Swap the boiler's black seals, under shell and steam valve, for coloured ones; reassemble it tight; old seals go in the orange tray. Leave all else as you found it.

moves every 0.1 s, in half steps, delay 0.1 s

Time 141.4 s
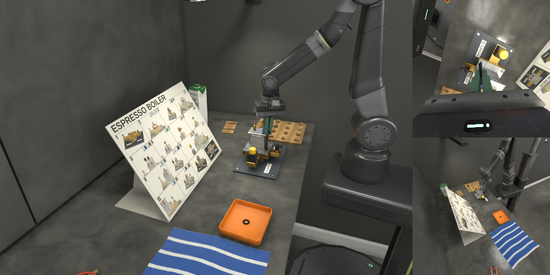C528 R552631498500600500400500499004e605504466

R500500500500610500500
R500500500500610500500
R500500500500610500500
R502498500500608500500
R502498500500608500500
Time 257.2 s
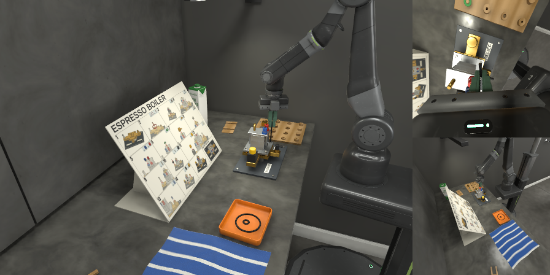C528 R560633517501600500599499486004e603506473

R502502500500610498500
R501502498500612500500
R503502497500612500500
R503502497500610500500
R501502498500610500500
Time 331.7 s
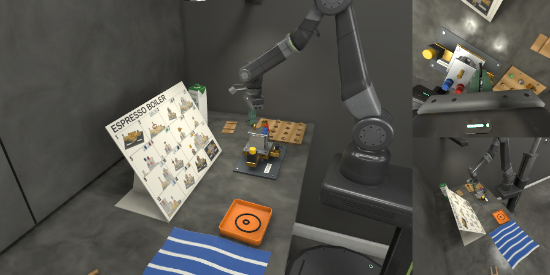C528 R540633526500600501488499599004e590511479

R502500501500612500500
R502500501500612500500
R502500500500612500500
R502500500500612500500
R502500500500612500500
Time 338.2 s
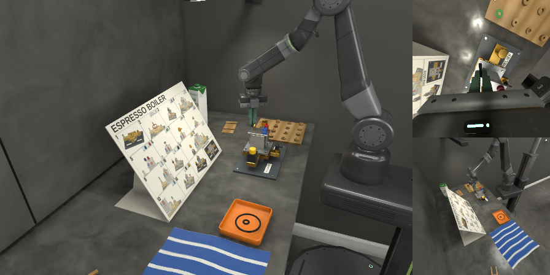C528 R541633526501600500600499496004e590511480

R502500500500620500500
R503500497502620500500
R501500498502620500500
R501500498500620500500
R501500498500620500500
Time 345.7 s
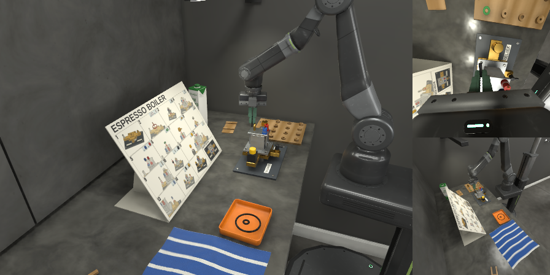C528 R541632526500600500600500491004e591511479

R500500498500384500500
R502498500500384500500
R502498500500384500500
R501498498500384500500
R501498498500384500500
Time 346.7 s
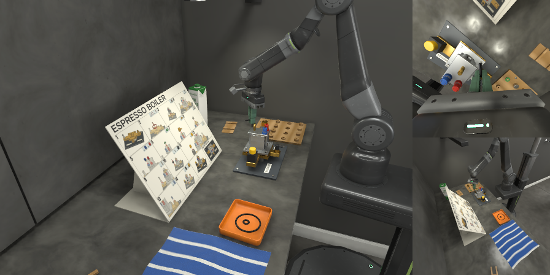C528 R540632525500600500454500589004e591511479

R502506500
R501506498500496500500
R502506500
R502504500
hold
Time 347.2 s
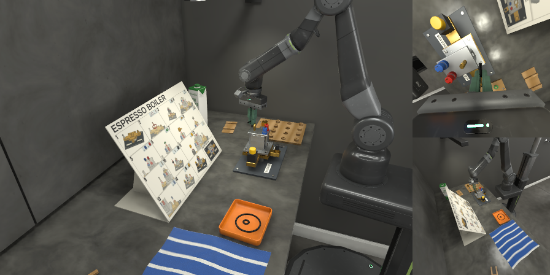C528 R540633526500600500429500570004e590511480

hold
R502500500500548502500
R500500500500596500500
R500500500500616500500
R500500500500618500500
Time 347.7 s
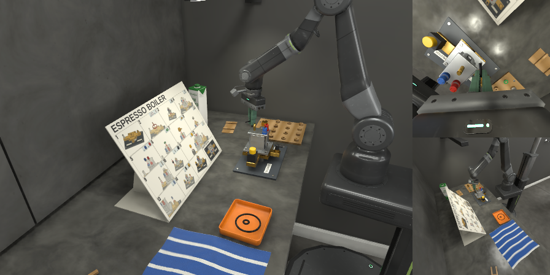C528 R540633526500600500466500594004e590511480

R502500500500618502500
R502500501500618502500
R502500501500620500500
R502500501500620500500
R502500500500618500500
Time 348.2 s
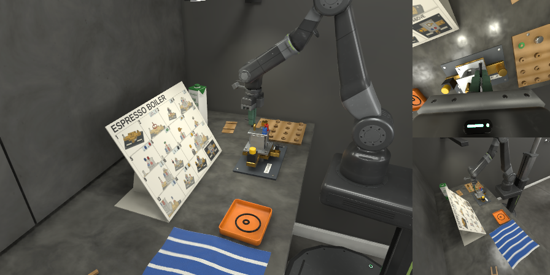C528 R540633526501600500568500573004e590511480

R502500500500618500500
R502500500500618500500
R502500500500618500500
R502500500500618500500
R502500500500620500500
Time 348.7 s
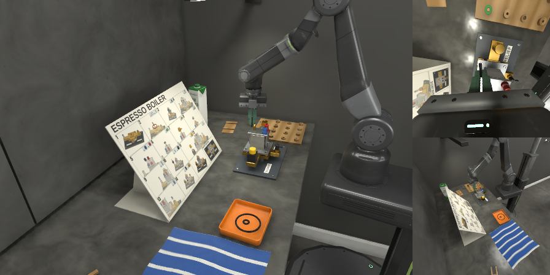C528 R541634526501600499596499474004e589511480

R501500498502620500500
R501500498502610500500
R501500498500570502500
R502500500500528502500
hold
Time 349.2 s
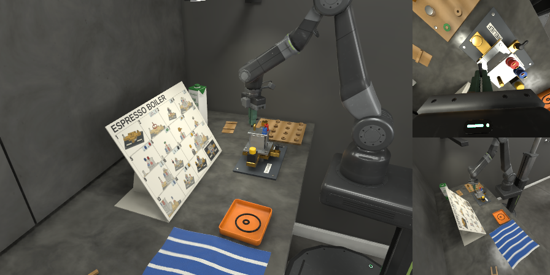C528 R541634526500600499544499410004e590511480

hold
R502500500500480500500
R502494500500462500500
R504462501500470500500
R514430505500486502500
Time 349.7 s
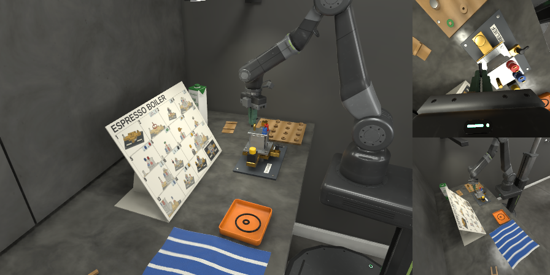C528 R541633526500600499558499418004e590511480

R541430517497488505500
R568454529493482506500
R592478542492476508500
R607496547492472508500
R614518549490472509500
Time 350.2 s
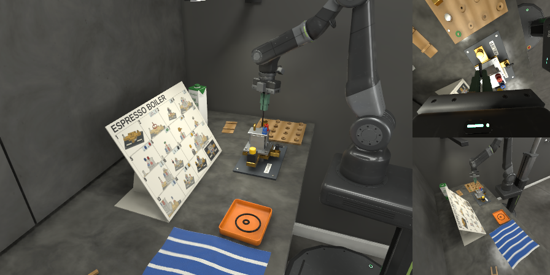C528 R557620533495600494570500429004e604506477

R612536548490472509500
R610546548489472507500
R609550546489472507500
R609552546489472505500
R605552543489474505500
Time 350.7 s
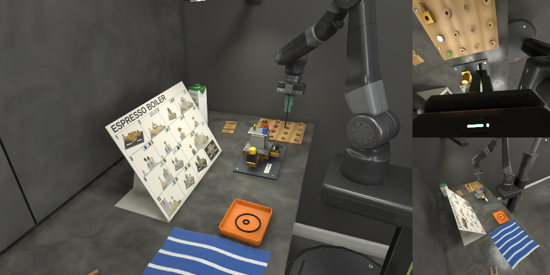C528 R586630546489598482586500449004e610508490

R575558532492480502500
R543560517496488501500
R515540505
R504514499
hold
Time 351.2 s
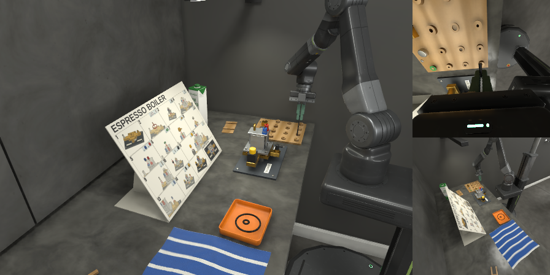C528 R600643552490596476592500460004e611515507

hold
hold
R500500498
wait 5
R499498496
hold
hold
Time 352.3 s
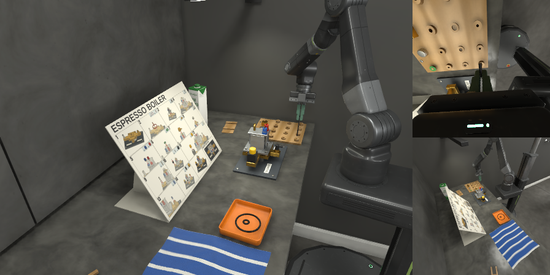C528 R600643552490597476592500460004e611515507

hold
R496500491
R494502483502500500500
R494504483
R497504488
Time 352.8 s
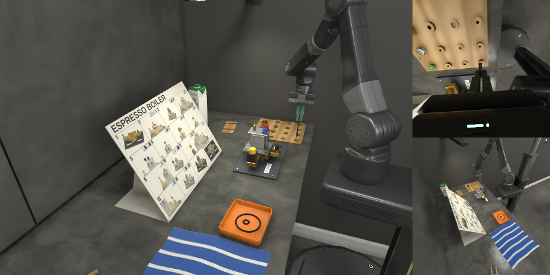C528 R599644550490597477592500460004e610514506

R499506496
R500506498
R500504498
R501502498
R502504500
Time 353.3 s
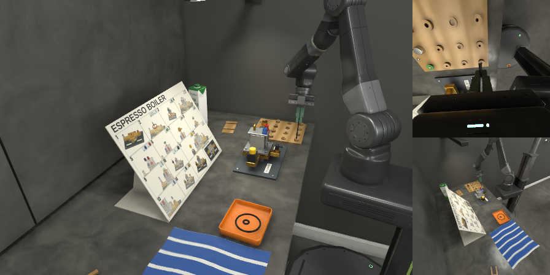C528 R599645549490597476592500460004e610515506

hold
R500502500
hold
hold
hold
R496500493511500495500
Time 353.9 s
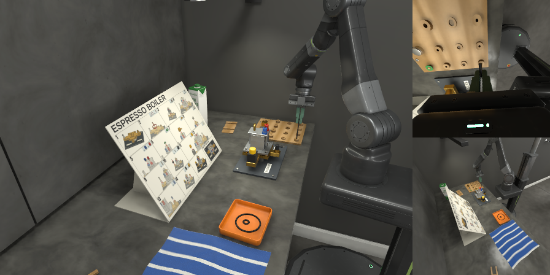C528 R599646549490597476592500460004e610515507

R494502485521500491500
R494504483521498491500
R495504487513500495520
R498502492506500499500
R499500494
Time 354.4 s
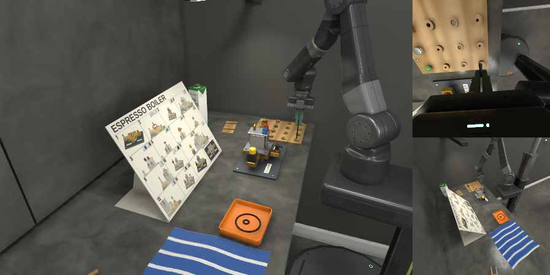C528 R598647547496599489592500460004e608512501

hold
hold
hold
R502468501500500498500
R503438505498498500500
R500444500491482506500
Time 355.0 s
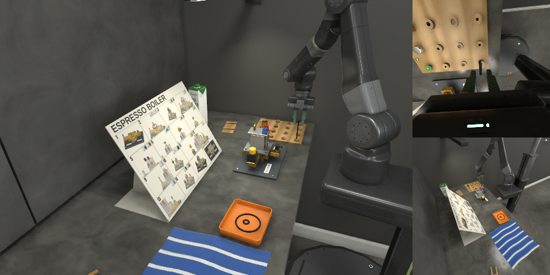C528 R598645547496599489592499461024e609511499

R493472497484464512500
R481494498475450514500
R475502500469444516500
R471508501466440512500
R471508501463436509500
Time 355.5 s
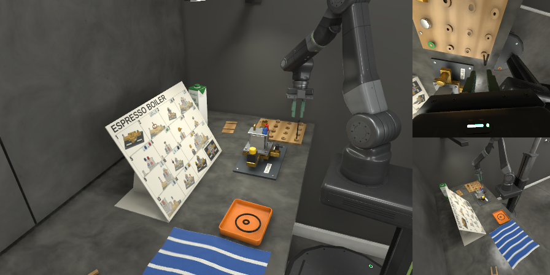C528 R595637547493595470600505493024e609513502

R473508500462436503500
R476508502462438497500
R482510500463438492500
R488512501464440488500
R496514501465440482500
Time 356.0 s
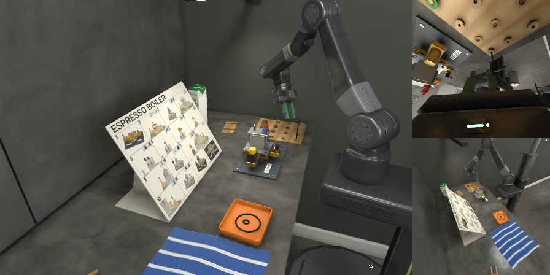C528 R588640548518579442588513546024e594527519

R504518501468440477500
R512524499473442473500
R516526500479444472500
R522528499485448471500
R528528496490454474500
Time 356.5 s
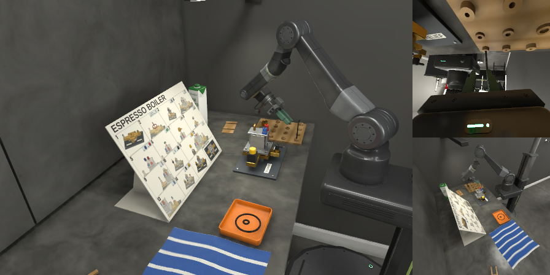C528 R589645549564553445556516581024e575544525

R538526485494472485500
R544522477499490494476
R531514484
R511504493
hold
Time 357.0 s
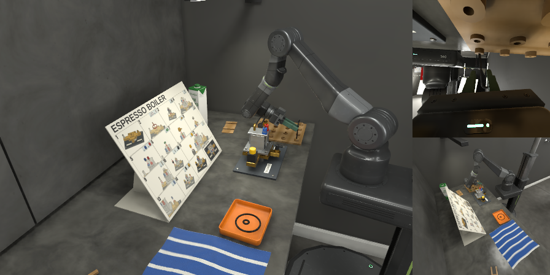C528 R598652546581541459539515591024e569549525

hold
hold
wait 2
R502484500
R503468503
R499452504501498504500
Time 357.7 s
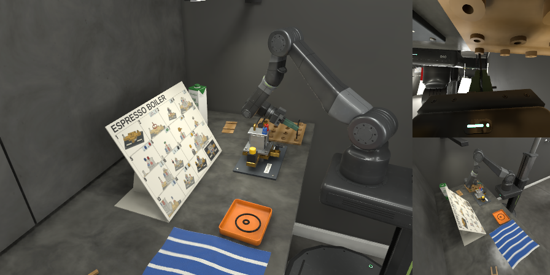C528 R598651546581542459539515591005e570549525

R490448509502492508500
R472464523502478518500
R455488537502466528500
R441500547503458538500
R434504552502454545500
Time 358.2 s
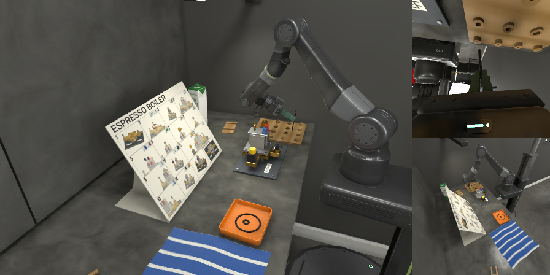C528 R592642552580553471523518596005e573539518

R432506553499454548500
R430508553496454546500
R428510552494454546500
R426510550492454545500
R425510548488454546500
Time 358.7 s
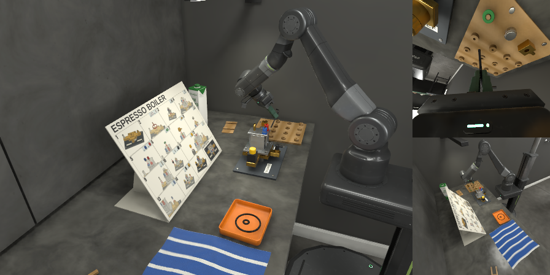C528 R574644566558582499475519595005e575532511

R425508546484456545500
R427508546481456543500
R426508544479458542500
R428506542475458541500
R427504540472458539500
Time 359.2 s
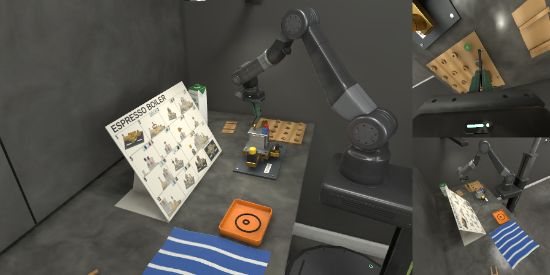C528 R554646579521598501433514573005e578533514

R429504537469460536500
R428504535467462532500
R430504535464462531500
R436504533463464527500
R453510525470472519500
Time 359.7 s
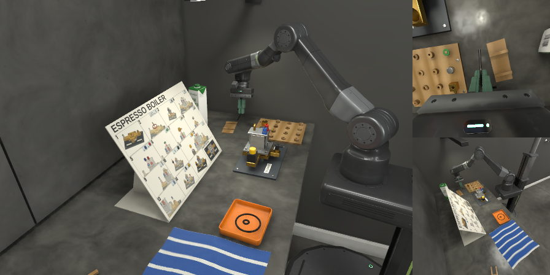C528 R535647589494597476409505540005e575548529

R469518516478482513500
R484512504489492507500
R498504499497498503500
hold
R501498498
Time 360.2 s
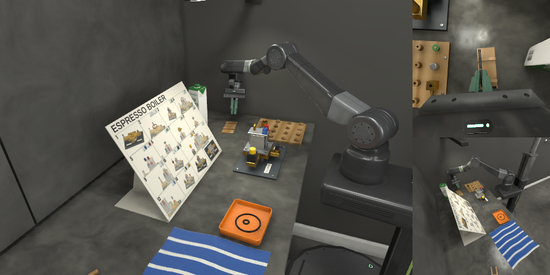C528 R527650594489591459403500526005e571565538

R500504498
R500526498
R501550498
R501560498
R501552498
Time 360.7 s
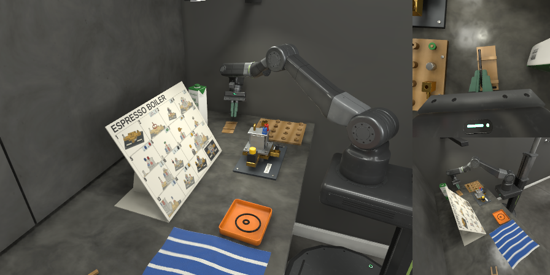C528 R527656594489591459403500526005e571568539

R501538498
R501524498500500500517
hold
R500502498
hold
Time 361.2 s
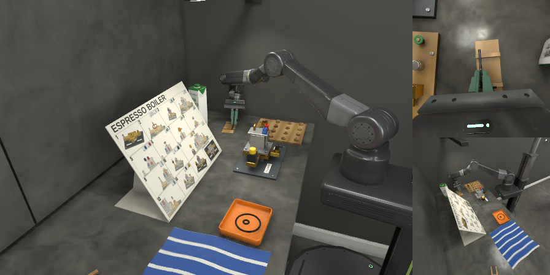C528 R527665594489591459403500526015e570573541

hold
hold
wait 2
R501496498
hold
hold
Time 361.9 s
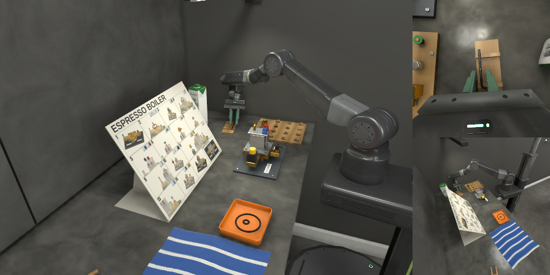C528 R527665594489591459403500526022e570573541

hold
R501470498
R503444495500502500500
R509446488504516499500
R517468477510534498509
R530484462515558492500
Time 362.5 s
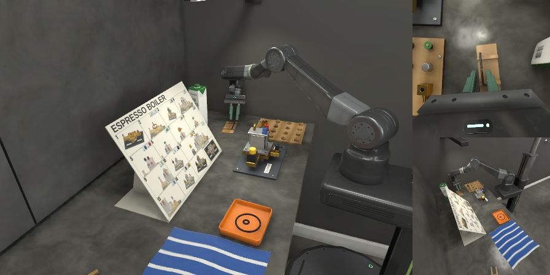C528 R528657592486591462406500534022e573561537

R541490449516576490500
R546494444517586486500
R551494445516588482500
R552496443511588479500
R554496442510588479500
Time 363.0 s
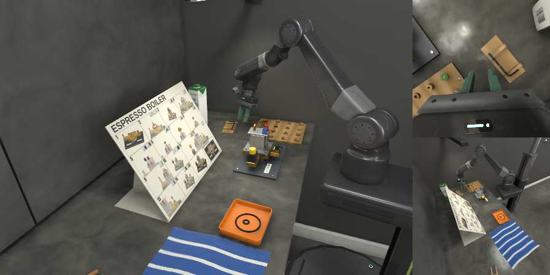C528 R538655581479597486445500584031e580539524

R556496440505590478500
R556494440501588477500
R550494443497582478500
R544496451495570481500
R528498469497542488500
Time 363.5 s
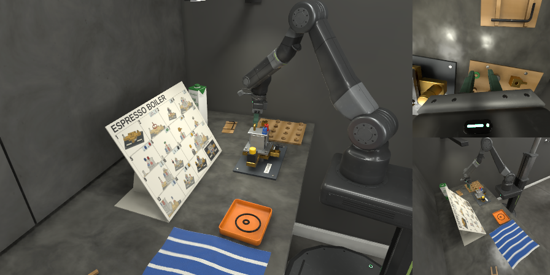C528 R552654566495600501522501598031e583527510

hold
R501498498
R500498500500500500500
R501498498
hold
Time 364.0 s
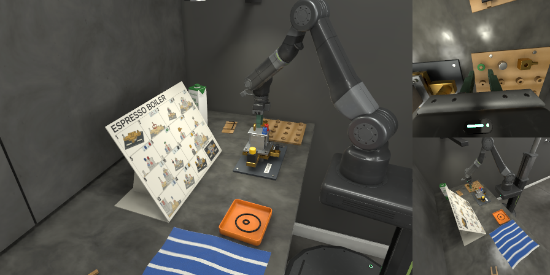C528 R556654562500600500539500592031e583525508

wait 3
R501528498
R501556498
R501554498
R501528498
R501510498
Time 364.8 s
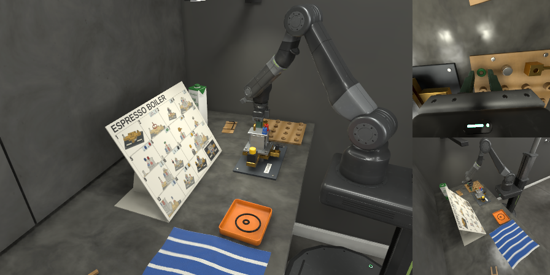C528 R556663562500600500539500592031e580530512

hold
hold
R501498498500500500494
hold
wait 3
R500498498500500500494
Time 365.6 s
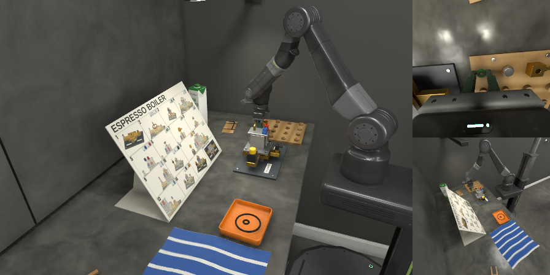C528 R556664562500600500539500592025e579530512

hold
R500498498500500500494
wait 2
R498464492
R496432482
R490414457
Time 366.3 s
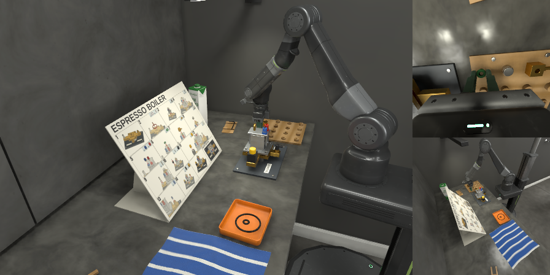C528 R556662562500600500539500592022e580529511

R484418434
R479420421
R476424417
R476424417
R478424417
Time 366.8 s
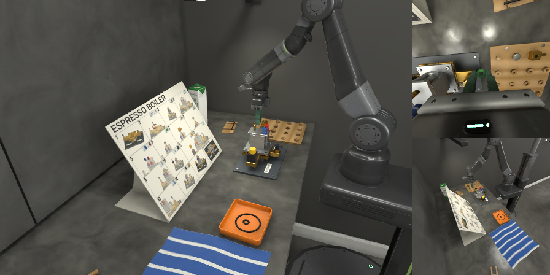C528 R551640545500600500539500592022e588515492

R478426417
R478432415
R476448415
R477470419
R483496438
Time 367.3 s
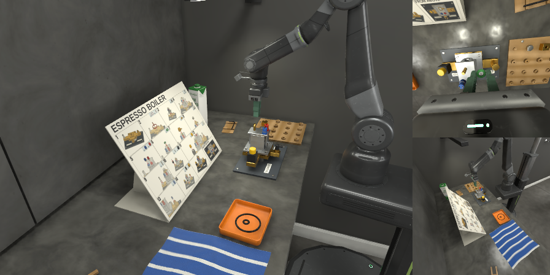C528 R545622523500600500539500592022e599507475

R490512459
R495512481
hold
hold
hold
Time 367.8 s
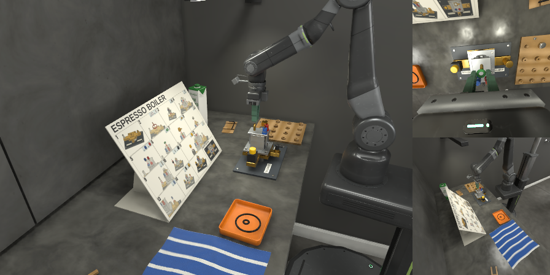C528 R542623514500600500539500592022e600506471

R500500500
hold
R500502500
hold
hold
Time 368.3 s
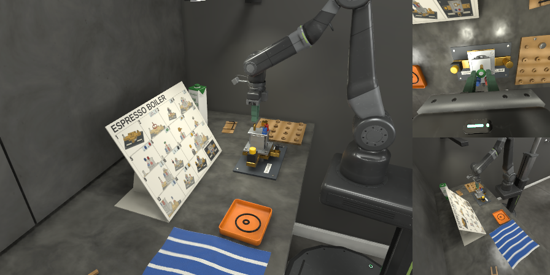C528 R541624514500600500539500592022e599506471

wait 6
R502498500
hold
hold
hold
R502514500
R502528501
R502524501
R502512500
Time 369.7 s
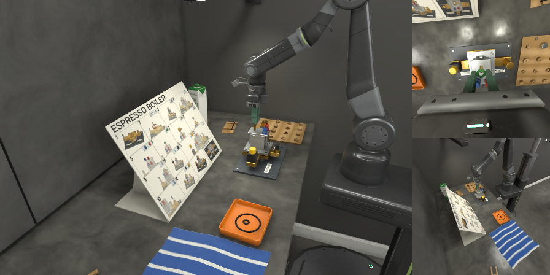C528 R542627514500600500539500592022e597507472

R503506497
R501506498
hold
hold
hold
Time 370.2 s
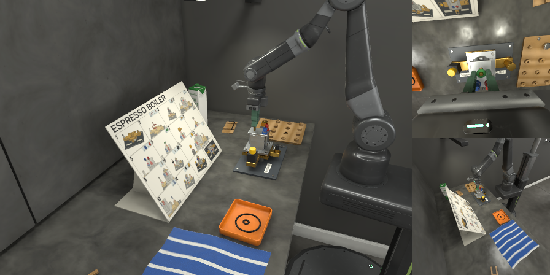C528 R542629514500600500539500592022e596508473

R502514500
R502530500
R502532500
R500522500
R502510500
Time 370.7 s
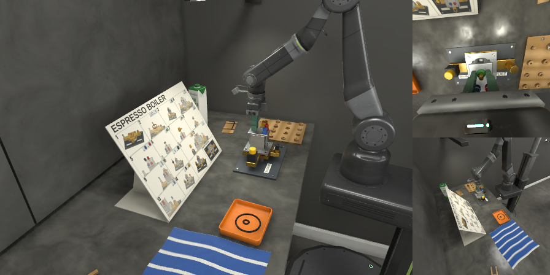C528 R542634514500600500539500592022e593509474

hold
R502500500
hold
R502500500500500500510
R502500500500500500509
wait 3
